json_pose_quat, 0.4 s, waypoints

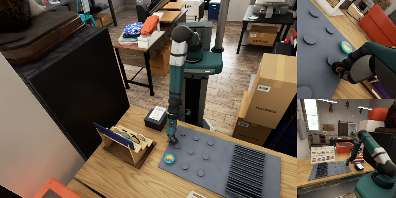R 593 -76 922, 5 -1 -100, 98 -17 5, 3, tips 15 37 124, 24 55 126, 6 55 126. Base. Camera 1194 41 1845, -69 -26 -68, -23 96 -13
{"arm": {"position": [0.593, -0.076, 0.922], "rotation": [0.021, 0.763, 0.646, 0.016], "gripper": 0.003, "thumb": [0.015, 0.037, 0.124], "index": [0.024, 0.055, 0.126], "middle": [0.006, 0.055, 0.126]}, "base": [0.000, 0.000, 0.000]}

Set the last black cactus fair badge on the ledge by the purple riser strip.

{"arm": {"position": [0.592, -0.083, 0.919], "rotation": [0.022, 0.764, 0.645, 0.016], "gripper": 0.000, "thumb": [0.015, 0.044, 0.122], "index": [0.023, 0.050, 0.124], "middle": [0.006, 0.052, 0.124]}, "base": [-0.001, 0.000, 0.001]}
